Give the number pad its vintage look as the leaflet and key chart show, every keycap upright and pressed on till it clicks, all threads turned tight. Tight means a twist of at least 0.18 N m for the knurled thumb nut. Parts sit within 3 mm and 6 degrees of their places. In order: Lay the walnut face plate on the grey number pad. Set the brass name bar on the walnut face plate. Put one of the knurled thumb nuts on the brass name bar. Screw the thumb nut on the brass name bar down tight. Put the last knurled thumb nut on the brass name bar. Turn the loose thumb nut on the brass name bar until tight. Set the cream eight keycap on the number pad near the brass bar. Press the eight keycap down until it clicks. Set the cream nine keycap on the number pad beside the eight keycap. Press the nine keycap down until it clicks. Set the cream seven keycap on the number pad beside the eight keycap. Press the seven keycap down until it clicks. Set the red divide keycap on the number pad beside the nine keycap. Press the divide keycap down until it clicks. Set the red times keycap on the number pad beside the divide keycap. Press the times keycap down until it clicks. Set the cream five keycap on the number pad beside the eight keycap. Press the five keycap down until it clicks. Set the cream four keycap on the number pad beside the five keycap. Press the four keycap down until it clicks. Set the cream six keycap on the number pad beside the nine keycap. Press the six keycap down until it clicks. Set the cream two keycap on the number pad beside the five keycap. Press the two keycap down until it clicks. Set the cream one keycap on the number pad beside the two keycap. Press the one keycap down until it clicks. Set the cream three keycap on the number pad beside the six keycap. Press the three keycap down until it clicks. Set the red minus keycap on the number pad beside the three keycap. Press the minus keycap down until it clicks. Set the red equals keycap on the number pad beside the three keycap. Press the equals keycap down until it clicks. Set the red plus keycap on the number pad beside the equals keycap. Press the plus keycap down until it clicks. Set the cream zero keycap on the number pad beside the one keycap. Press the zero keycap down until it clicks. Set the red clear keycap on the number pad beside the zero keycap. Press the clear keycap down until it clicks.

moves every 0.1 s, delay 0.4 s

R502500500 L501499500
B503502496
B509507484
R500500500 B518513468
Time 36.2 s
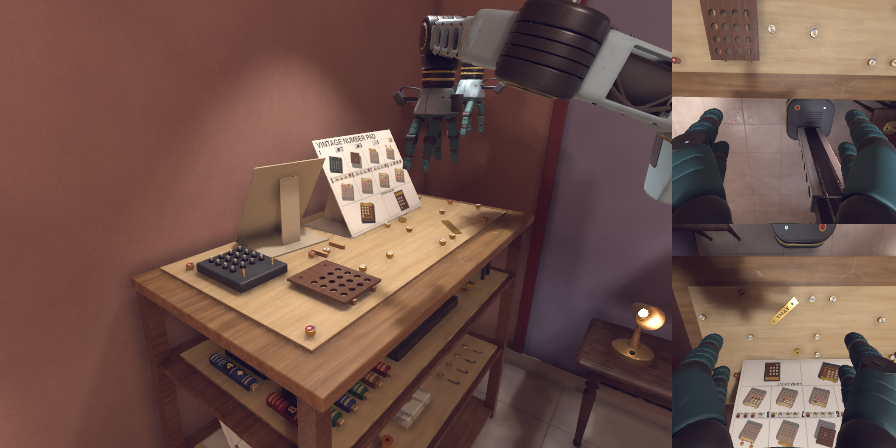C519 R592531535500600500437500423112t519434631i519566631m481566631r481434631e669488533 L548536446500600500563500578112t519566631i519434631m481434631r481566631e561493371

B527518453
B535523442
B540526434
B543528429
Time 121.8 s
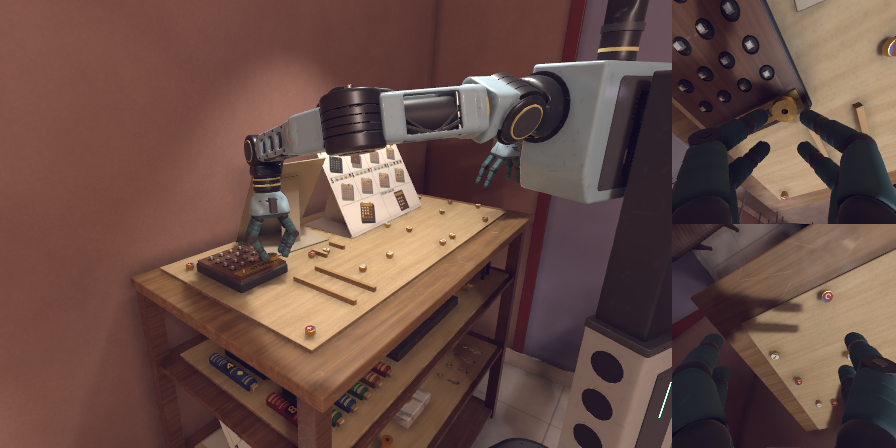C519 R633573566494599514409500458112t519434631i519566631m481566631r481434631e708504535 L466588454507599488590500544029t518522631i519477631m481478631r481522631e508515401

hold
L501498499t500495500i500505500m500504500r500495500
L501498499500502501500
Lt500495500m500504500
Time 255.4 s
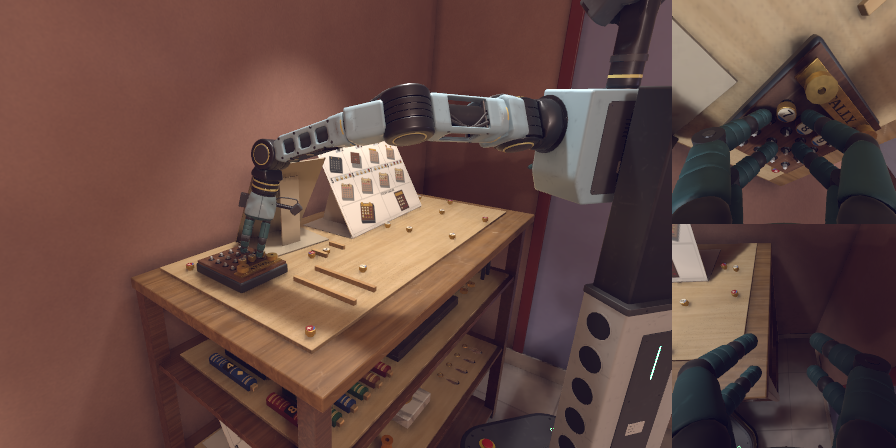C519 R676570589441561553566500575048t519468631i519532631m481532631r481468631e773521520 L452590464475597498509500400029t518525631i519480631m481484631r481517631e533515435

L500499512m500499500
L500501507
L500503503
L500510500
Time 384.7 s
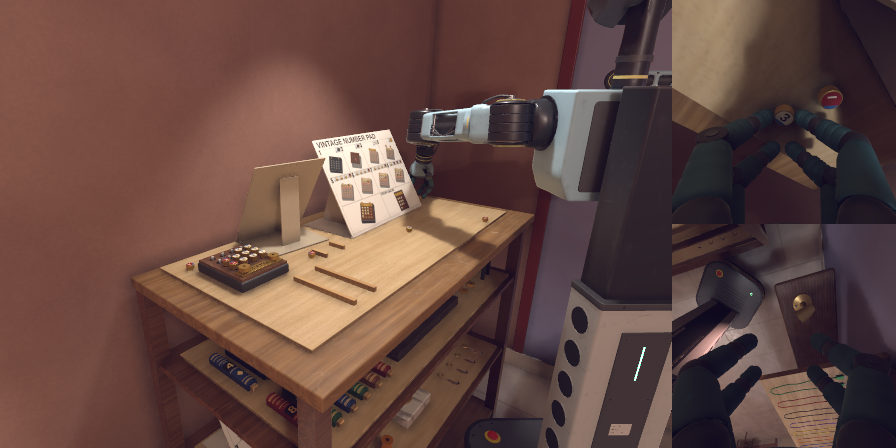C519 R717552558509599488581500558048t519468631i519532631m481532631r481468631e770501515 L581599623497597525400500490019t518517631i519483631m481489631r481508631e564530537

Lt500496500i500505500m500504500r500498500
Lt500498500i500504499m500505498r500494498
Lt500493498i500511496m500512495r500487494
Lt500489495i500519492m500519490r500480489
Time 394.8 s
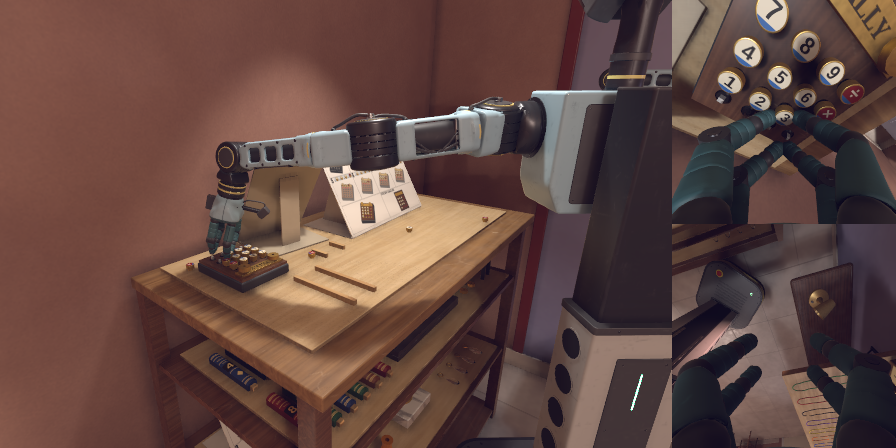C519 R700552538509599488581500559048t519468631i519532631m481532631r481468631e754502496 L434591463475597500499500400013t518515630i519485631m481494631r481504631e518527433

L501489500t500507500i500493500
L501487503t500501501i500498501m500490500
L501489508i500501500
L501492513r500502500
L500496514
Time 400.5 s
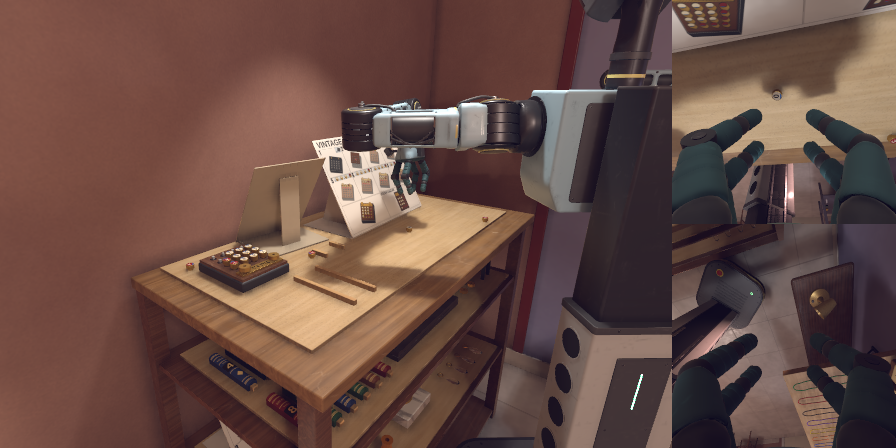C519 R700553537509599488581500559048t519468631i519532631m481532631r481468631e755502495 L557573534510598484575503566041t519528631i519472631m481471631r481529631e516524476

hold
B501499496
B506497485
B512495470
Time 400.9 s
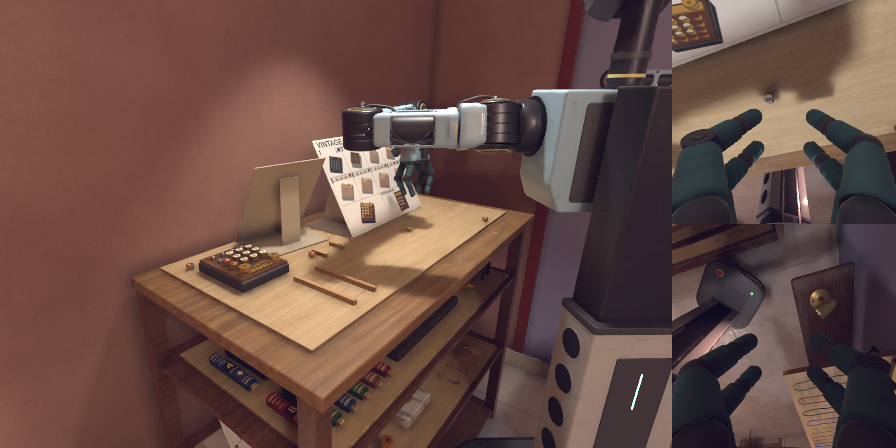C519 R700553537509599488581500559048t519468631i519532631m481532631r481468631e755502495 L560574535508599488583501555041t519528631i519472631m481471631r481529631e516524476

B517492454
B521489442
B525487434
L502498498500500500500 B527486429
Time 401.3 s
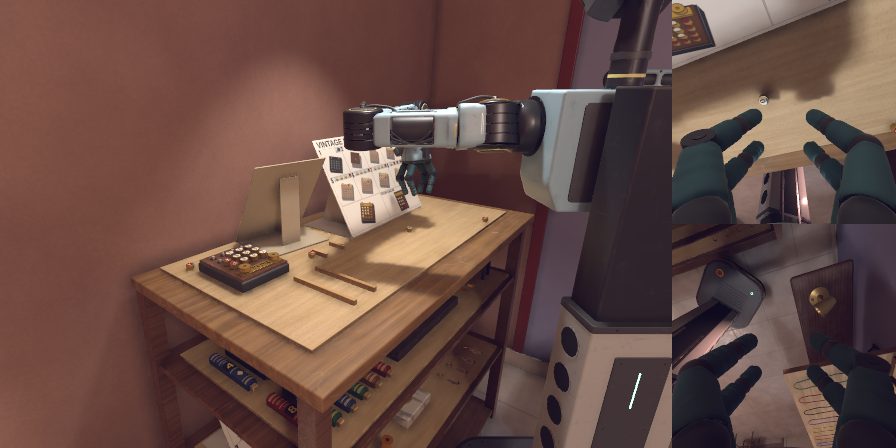C519 R703552536509599488583499556048t519468631i519532631m481532631r481468631e756502494 L563574538508599488585500553041t519528631i519472631m481471631r481529631e517524479

B527486429
B525486433
B522488441
B517491452
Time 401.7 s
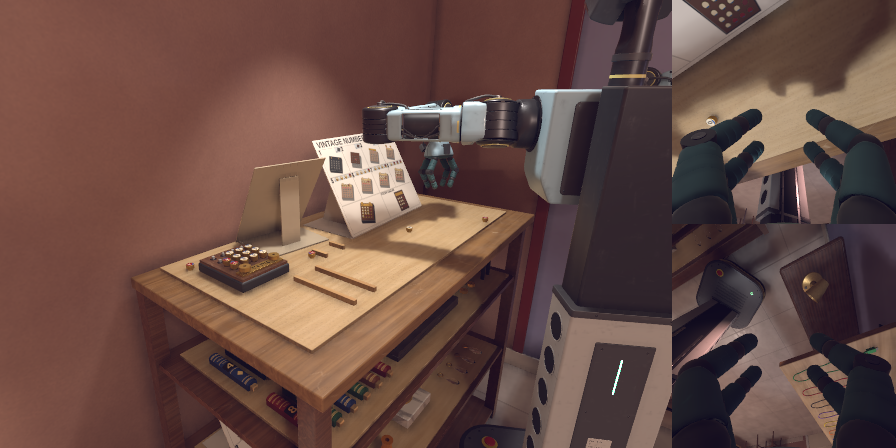C519 R721553534507599486590500543048t519468631i519532631m481532631r481468631e768502484 L583574557505599486592500540041t519528631i519472631m481471631r481529631e529524508

B512494466
B507497482
hold
hold
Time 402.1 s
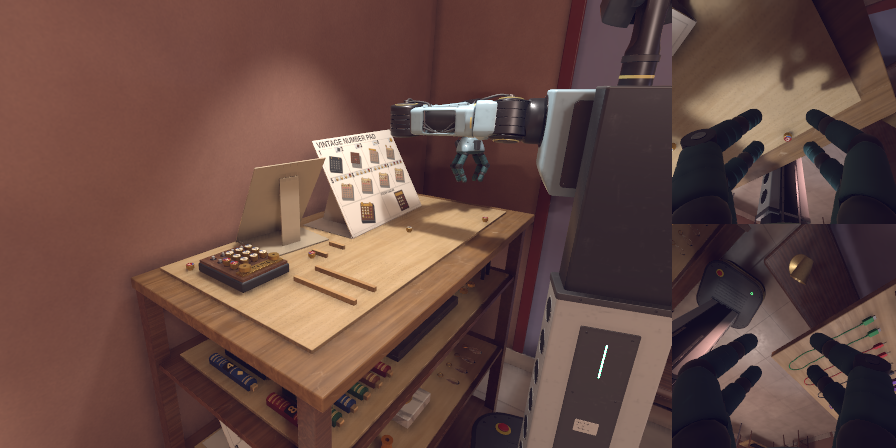C519 R746553526504599485597500523048t519468631i519532631m481532631r481468631e780502468 L616574579502599485598501519041t519528631i519472631m481471631r481529631e551524538

hold
hold
hold
hold
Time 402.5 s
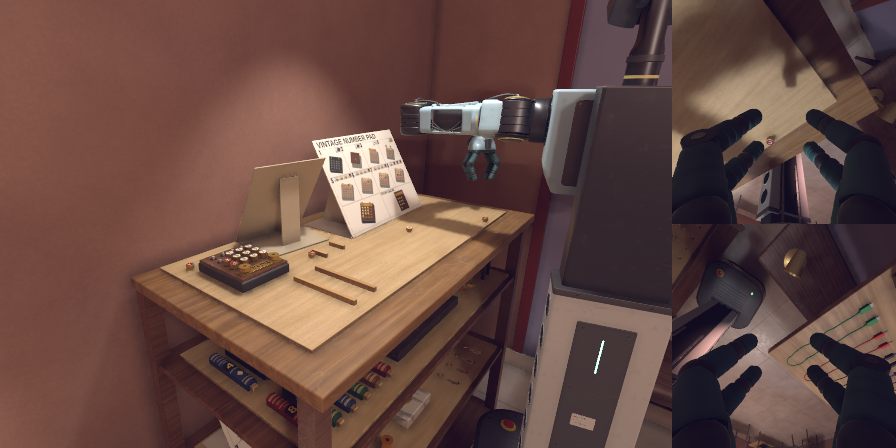C519 R751553523503599485598500518048t519468631i519532631m481532631r481468631e783502462 L624574582502599485599500514041t519528631i519472631m481471631r481529631e559524548

L500500499
hold
hold
hold
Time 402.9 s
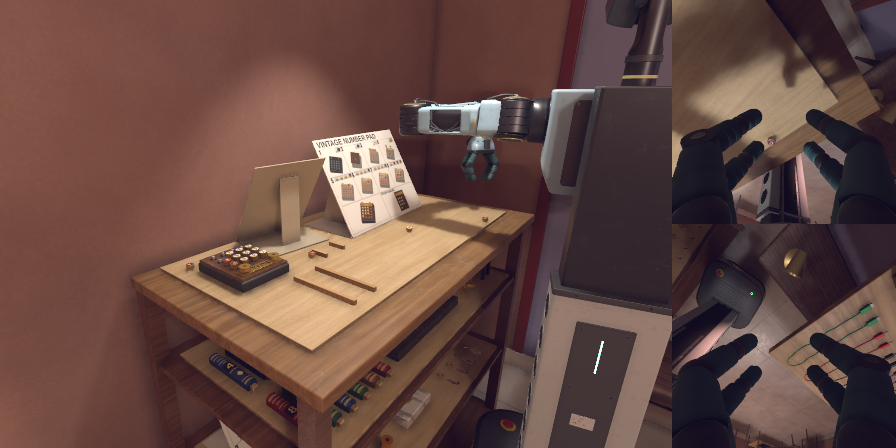C519 R751553524503599485598500518048t519468631i519532631m481532631r481468631e783502463 L624574582502599485599500514041t519528631i519472631m481471631r481529631e559524548

hold
L489502505498508501500
L477505512496516502500
L460511522493527504500
L448516530490533504500
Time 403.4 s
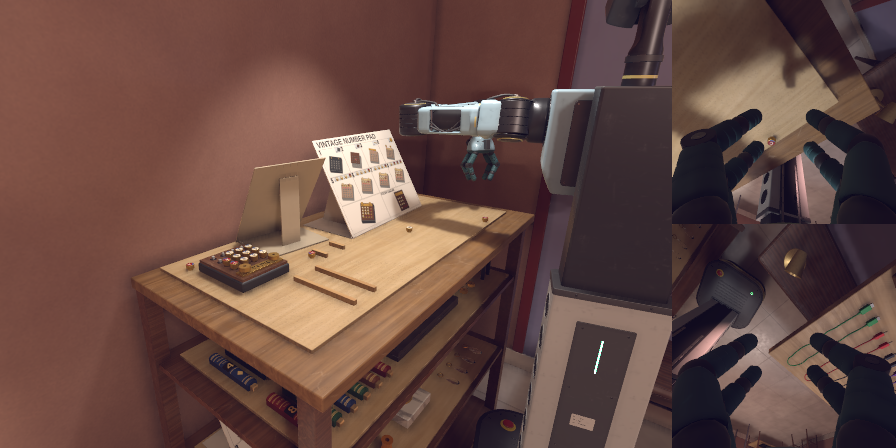C519 R751553524503599485598500518048t519468631i519532631m481532631r481468631e783502463 L624574582502599485599500514041t519528631i519472631m481471631r481529631e559524548

L439521536489533504500
L435524538489529503500
L432524538490524503500
L430521536491521503500
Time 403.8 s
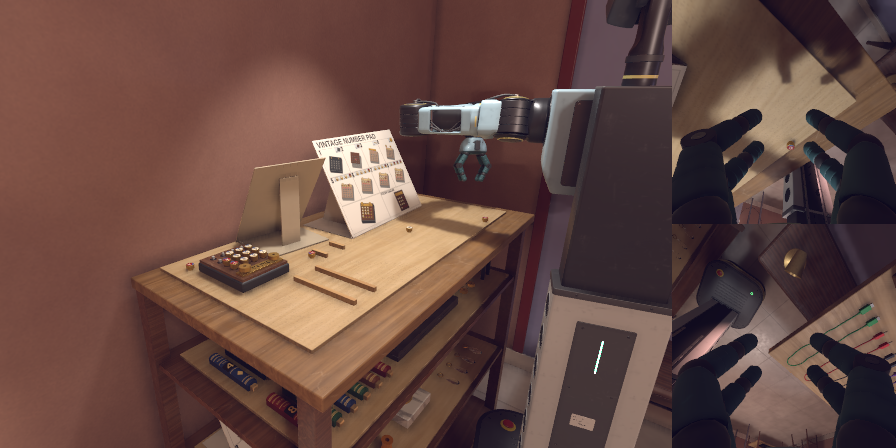C519 R751553524503599485598500518048t519468631i519532631m481532631r481468631e783502463 L615576587496598480600503495041t519528631i519472631m481471631r481529631e559525548

L431518533490519504500
L436515529490518504500
L449513522492515504500
L463510515494511503500
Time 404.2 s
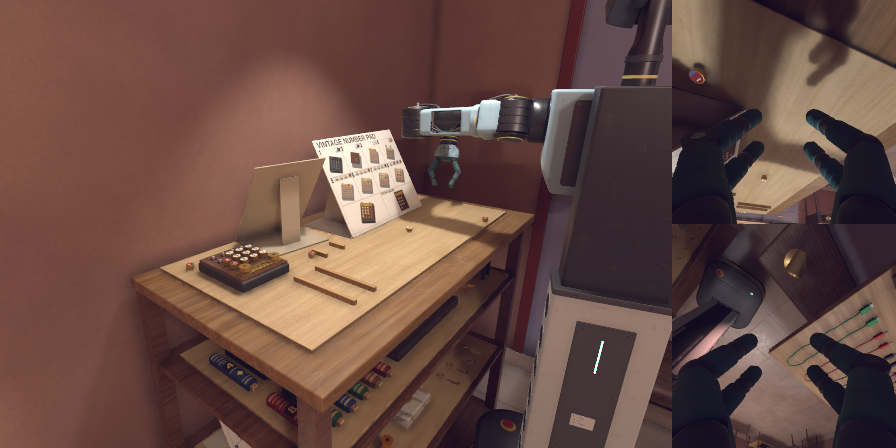C519 R751553524503599485598500518048t519468631i519532631m481532631r481468631e783502463 L594584599486595471593503463041t519528631i519472631m481471631r481529631e561527550

L478507508
hold
hold
hold
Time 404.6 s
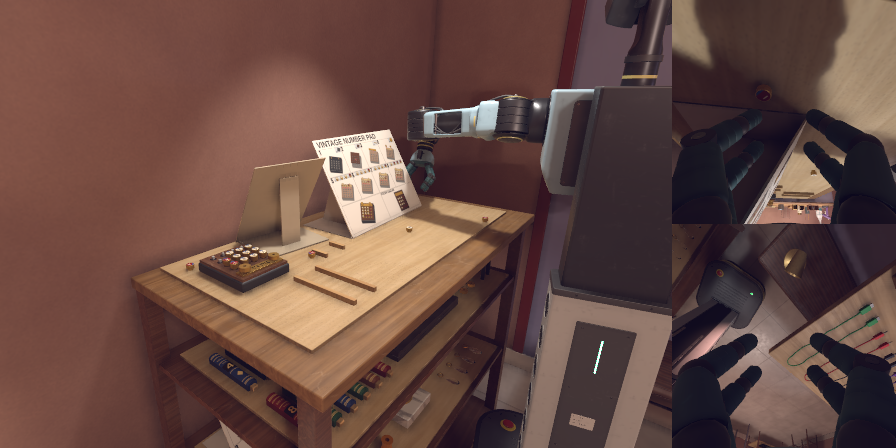C519 R751553524503599485598500518048t519468631i519532631m481532631r481468631e783502463 L575589609477590464585500447041t519528631i519472631m481471631r481529631e566529555

hold
L499508499500502500500t500495500i500505500m500505500r500495500
L498516499500503500500
L498521499500503500500t500495500i500505500m500505500
L499519499t500495500i500505500m500505500r500495500
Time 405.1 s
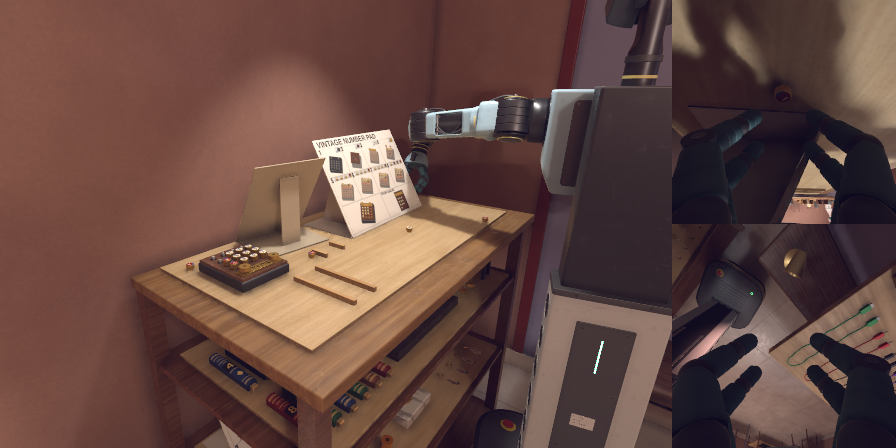C519 R751552524503599485598500518048t519468631i519532631m481532631r481468631e783502463 L571591610474589463582500443041t519528631i519472631m481471631r481529631e569530556

L500514498t500495500i500505500m500505500r500495500
Lt500495500i500505500m500505500
L500503498t500495500i500505500m500505500r500495500
Lt500495500i500505500m500505500r500495500
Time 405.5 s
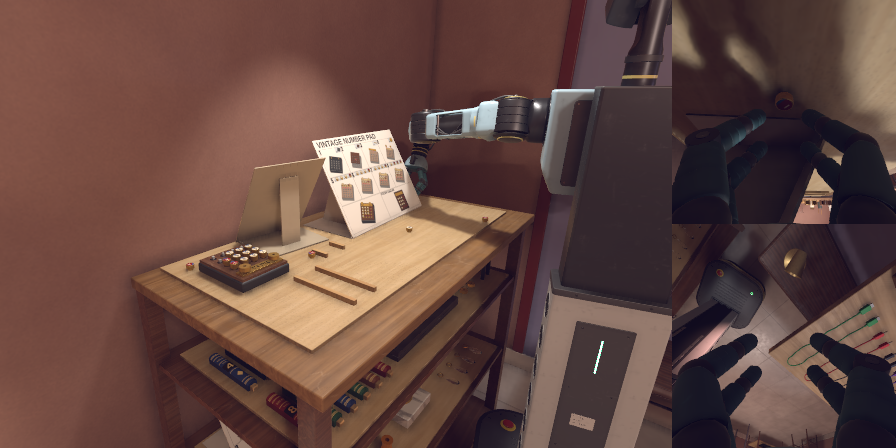C519 R751553524503599485598500518048t519468631i519532631m481532631r481468631e783502463 L570594610474589463581500442033t519524631i519475631m481475631r481525631e569531557

Lt500495500i500505500m500505500
Lt500495500i500505500m500505500r500495500
Lt500500499i500499500m500505500r500495500
L500499499t500500499m500505500
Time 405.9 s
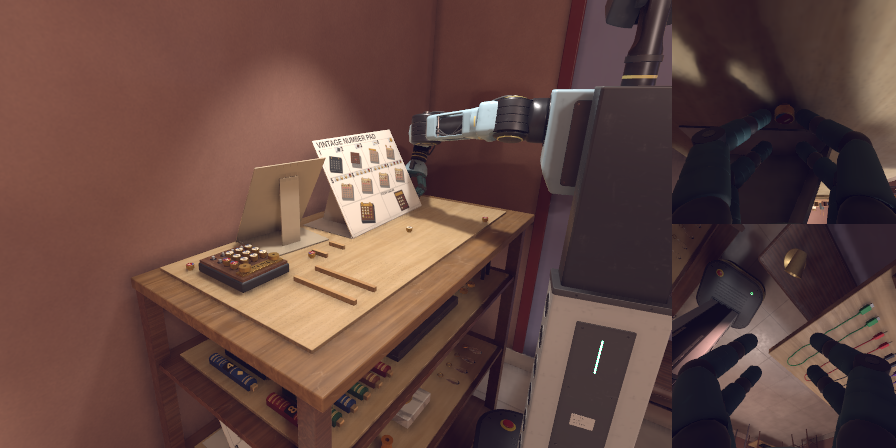C519 R751553524503599485598500518048t519468631i519532631m481532631r481468631e783502463 L570598610473589463581500441021t519518631i519481631m481481631r481520631e570533557

Li500500499m500505500r500495500
Lm500505500r500495500
Lm500505500
Lm500505500r500495500
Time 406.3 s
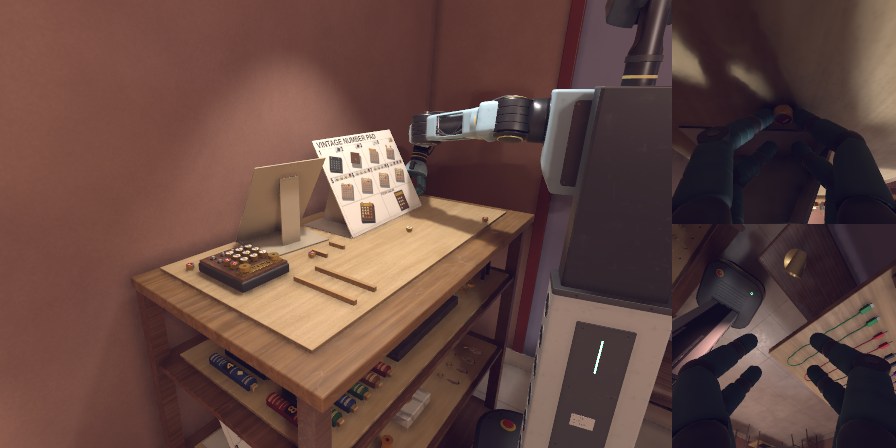C519 R751553524503599485598500518048t519468631i519532631m481532631r481468631e783502463 L570599610473589464581500441016t519515632i519483632m481486631r481515631e570533557

Lm500504500r500495500
Lt500498499i500504499m500504498r500497499
Lt500493497i500512496m500511494r500490495
Lt500488496i500518493m500517490r500484491
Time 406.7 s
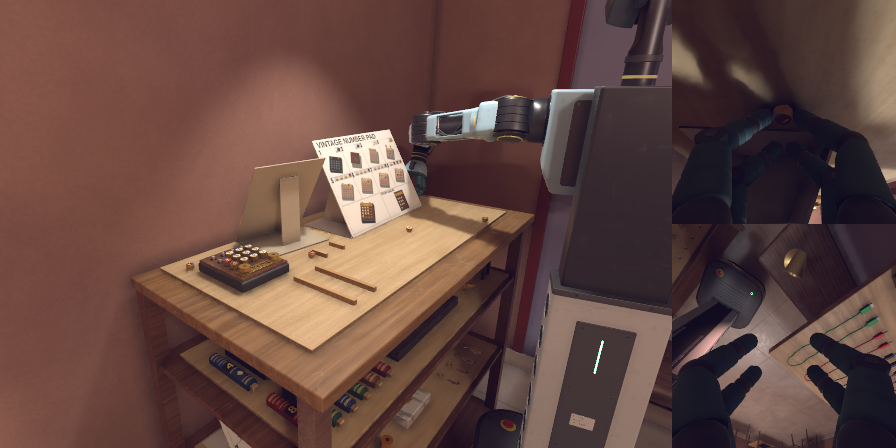C519 R751553524503599485598500518048t519468631i519532631m481532631r481468631e783502463 L570599610473589464581500441017t519516631i519482631m481492631r481509631e570533557

Lt500488495i500519492m500518490r500483490
Lr500483490
L501498498i500519492
hold
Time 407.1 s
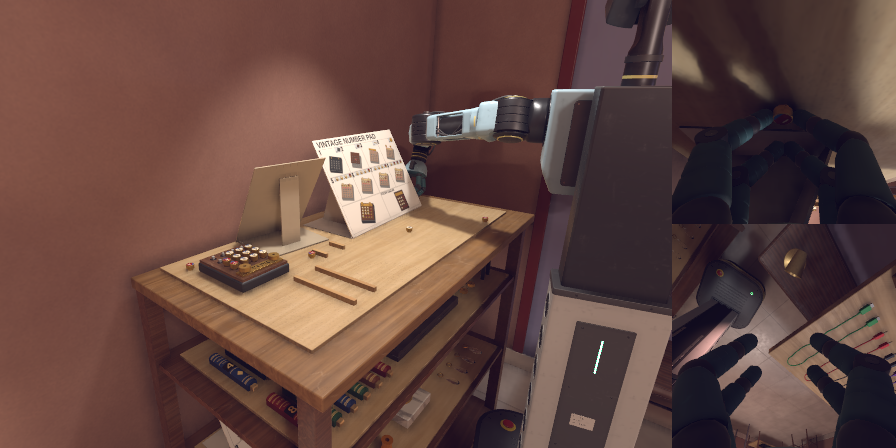C519 R751553524503599485598500518048t519468631i519532631m481532631r481468631e783502463 L570599610473589464581500441015t519515630i519483631m481494631r481507631e570533557

hold
hold
L500497499
L502494499
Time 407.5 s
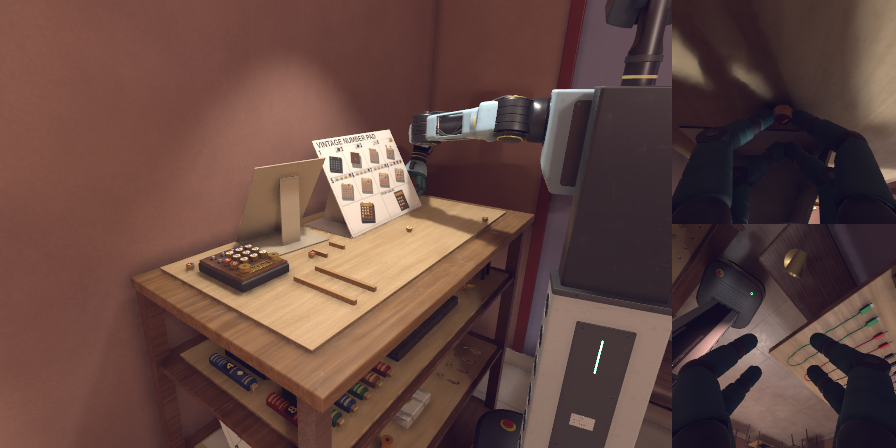C519 R751553524503599485598500518048t519468631i519532631m481532631r481468631e783502463 L570599610473589464581500441013t519513630i519484631m481495630r481506630e570533557

L511490498502495502500
L524485496505487504500
L541479489510473507500
L552472478514460509500e486488490
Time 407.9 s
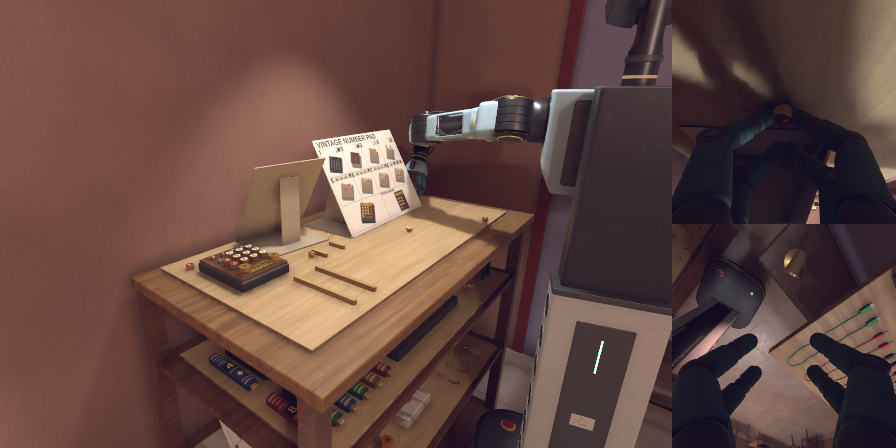C519 R751553524503599485598500518048t519468631i519532631m481532631r481468631e783502463 L570598610473589464581500441013t519513630i519484631m481495630r481506630e570533557

L550463461518450506500
L540457444520446502500
L530456434520446496500
L524461431517450491500
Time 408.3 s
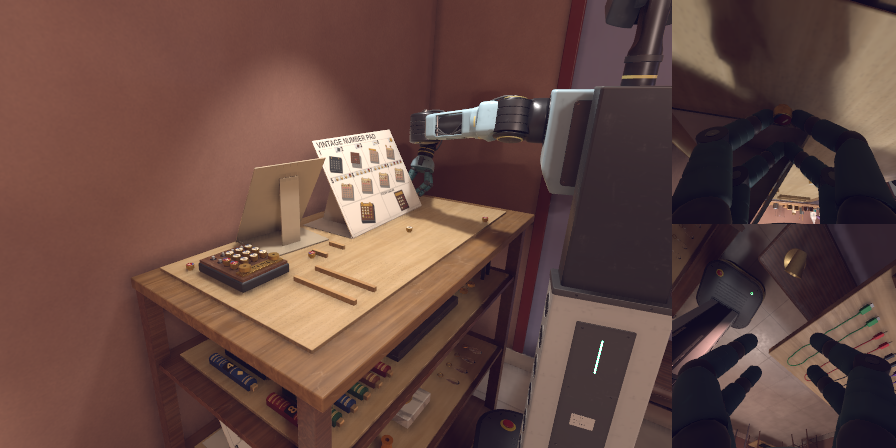C519 R751553524503599485598500518048t519468631i519532631m481532631r481468631e783502463 L579593609475590465590508456013t519513630i519484631m481495630r481506630e569531556

L519470441513459489500
L516480455508470490500
L510488473504482493500
L506495486501491496500
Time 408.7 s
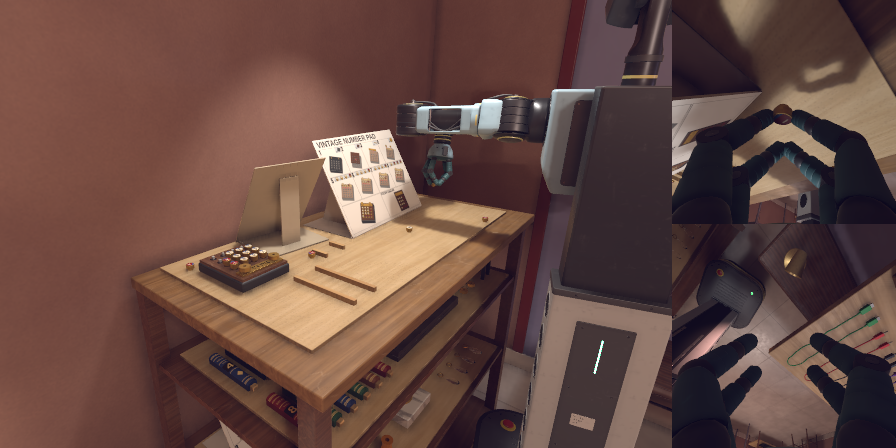C519 R751553524503599485598500518048t519468631i519532631m481532631r481468631e783502463 L592580593490597477598513515013t519513630i519484631m481495630r481506630e556524544

hold
hold
hold
hold
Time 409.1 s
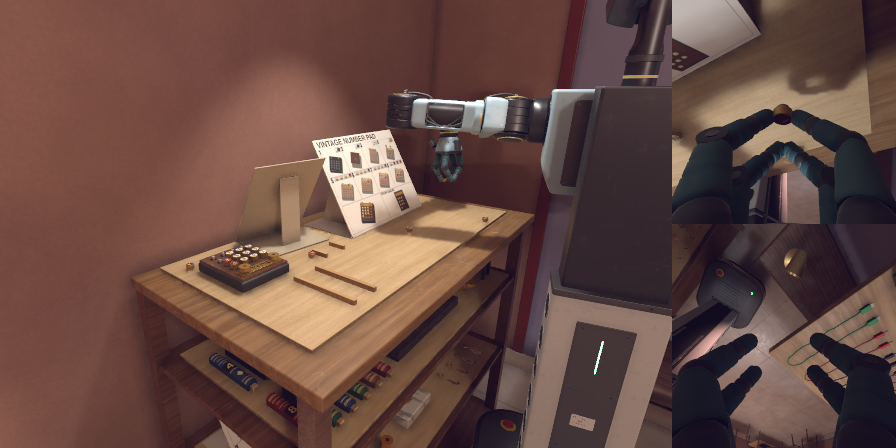C519 R751553523503599485598500518048t519468631i519532631m481532631r481468631e783502463 L597574579506599487588501547013t519513630i519484631m481495630r481506630e546518527

L500499499 B496501502
B485505506
B471509512
B457513518
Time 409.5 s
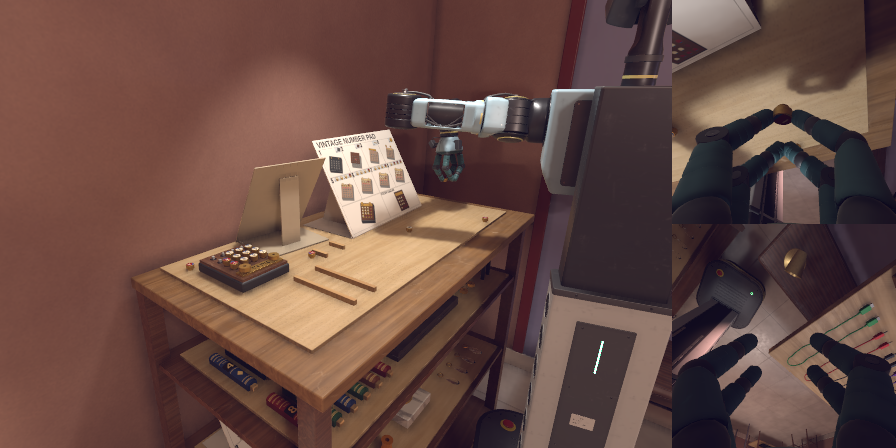C519 R751553524503599485598500518048t519468631i519532631m481532631r481468631e783502463 L597574578507599487588500548013t519513630i519484631m481495630r481506630e546517525

B448515522
B445516523
B448515522
B457513519
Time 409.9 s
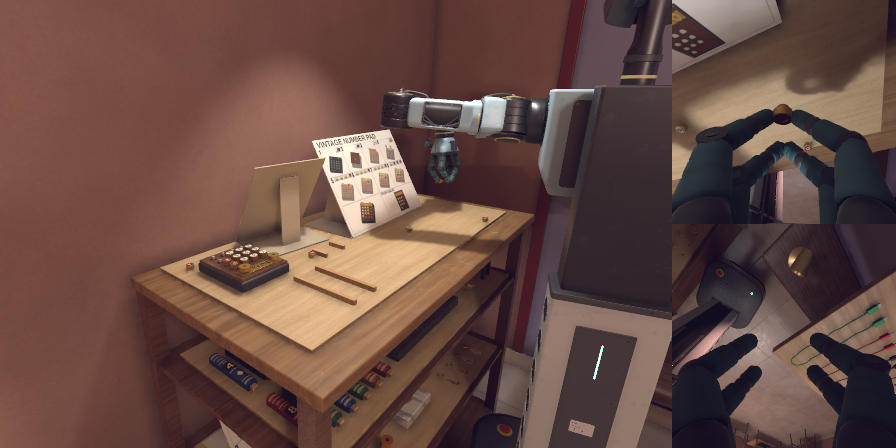C519 R745553521503599485598500521048t519468631i519532631m481532631r481468631e779502460 L590574572507599487586501550013t519513630i519484631m481495630r481506630e540517518

B469510513
B485505507
B491503504
B485507507
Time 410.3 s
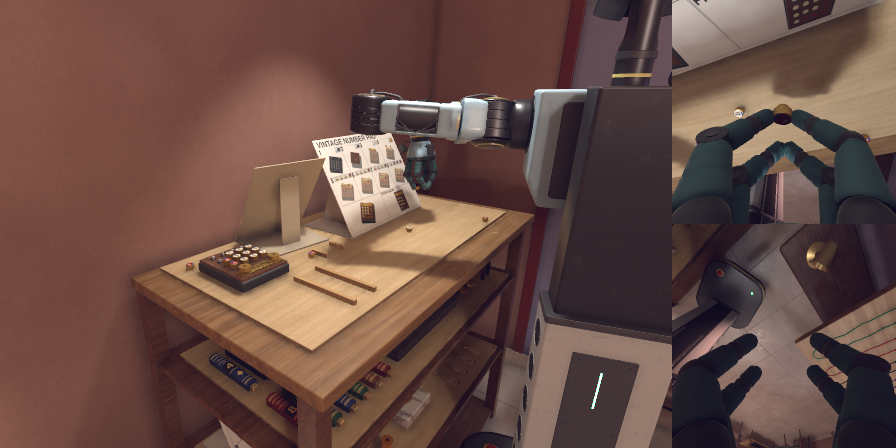C519 R723552506505599486596499527048t519468631i519532631m481532631r481468631e763502451 L565574547509599488583500556013t519513630i519484631m481495630r481506630e522517493

B471513513
B458518519
B449521522
B446523523
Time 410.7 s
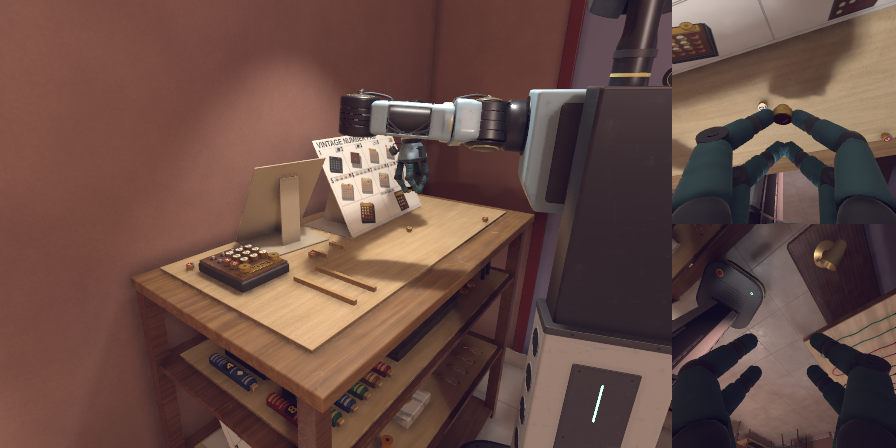C519 R718553503505599486596500529048t519468631i519532631m481532631r481468631e757502447 L559574540508599488582500558013t519513630i519484631m481495630r481506630e515517483

B450521522
B459518519
B471512513
B486506507
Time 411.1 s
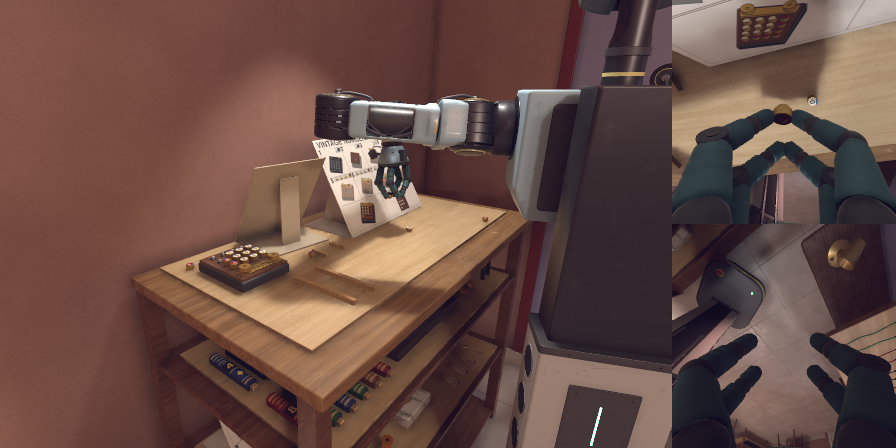C519 R700552492506599486594499535048t519468631i519532631m481532631r481468631e745502439 L540574520509599489578500562013t519513630i519484631m481495630r481506630e501517462

hold
hold
hold
hold
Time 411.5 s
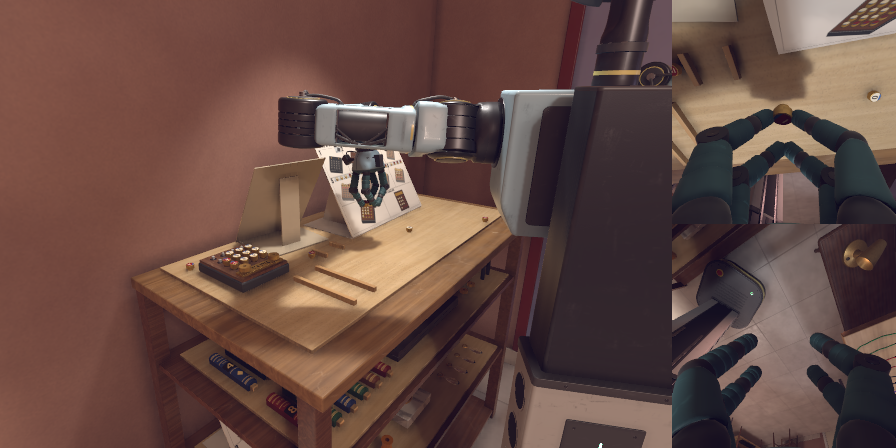C519 R686552482507599487592499539048t519468631i519532631m481532631r481468631e731502431 L524574503510599489575500566013t519513630i519484631m481495630r481506630e486517442

Lt500490496i500520491
hold
hold
hold
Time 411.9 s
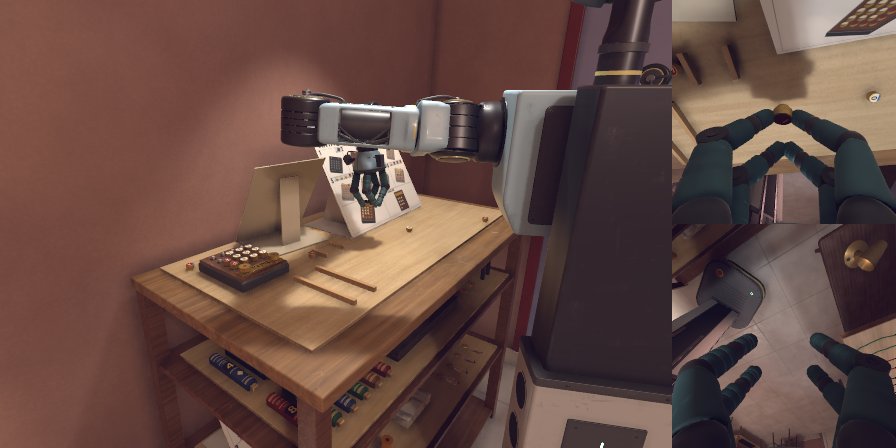C519 R687553484506599486592500539048t519468631i519532631m481532631r481468631e731502431 L525574504510599488575500566013t519513630i519484631m481495630r481506630e486517441

hold
hold
hold
hold
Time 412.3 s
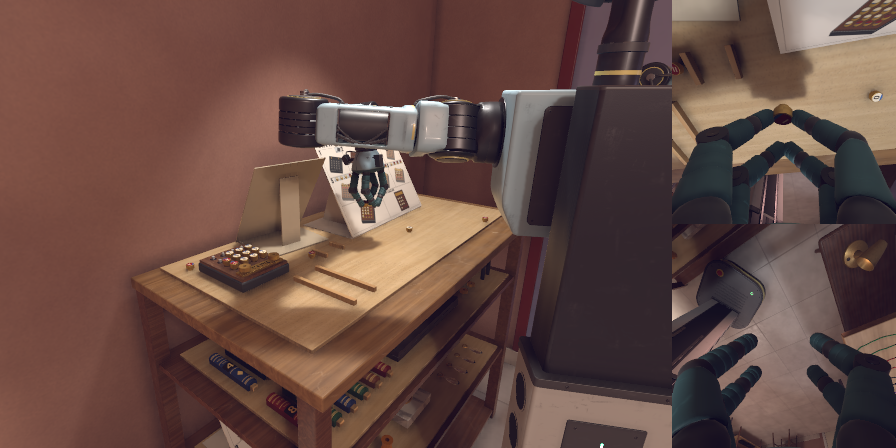C519 R686552483506599486592500539048t519468631i519532631m481532631r481468631e731502431 L524574503510599489575500566013t519513630i519484631m481495630r481506630e486517440

B494503500
B482509500
B468515500
B459519499
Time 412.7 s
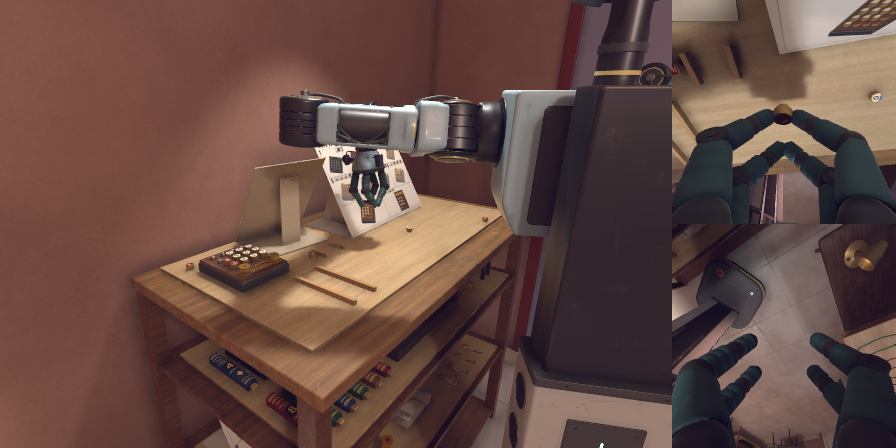C519 R686553483506599486592500539048t519468631i519532631m481532631r481468631e731502431 L524574503510599489575500566013t519513630i519484631m481495630r481506630e486517440

B457520499
B464517500
B478511500
hold
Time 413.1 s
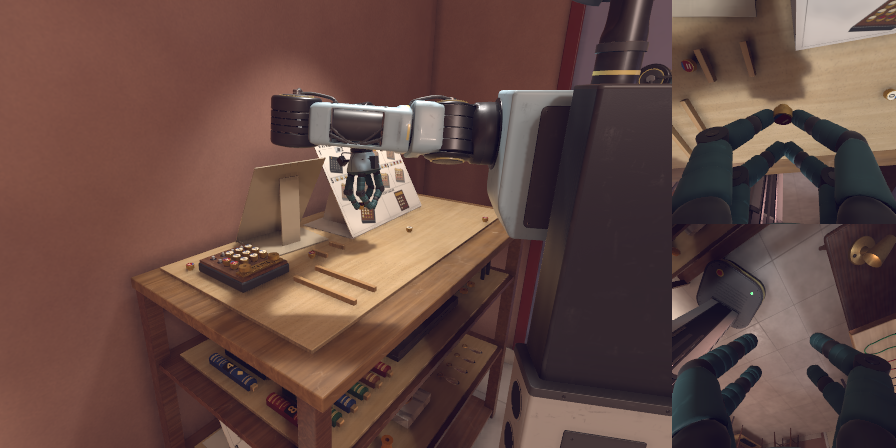C519 R681553476506599486592500539048t519468631i519532631m481532631r481468631e726502425 L519574496509599488575501566013t519513630i519484631m481495630r481506630e481517434

hold
hold
hold
hold
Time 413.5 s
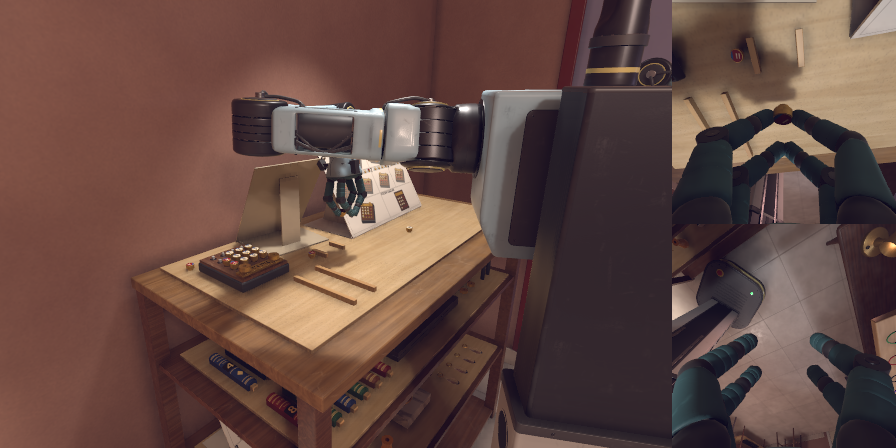C519 R670552462507599487592499539048t519468631i519532631m481532631r481468631e716502412 L508574482510599489575499566013t519513630i519484631m481495630r481506630e471517421

hold
hold
hold
hold
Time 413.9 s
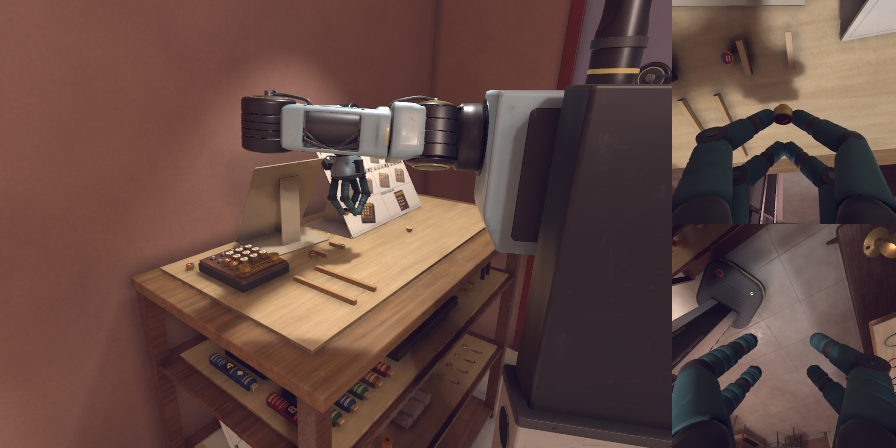C519 R673553465506599486592500539048t519468631i519532631m481532631r481468631e716502412 L511574486509599488575501566013t519513630i519484631m481495630r481506630e471517422

hold
hold
hold
hold
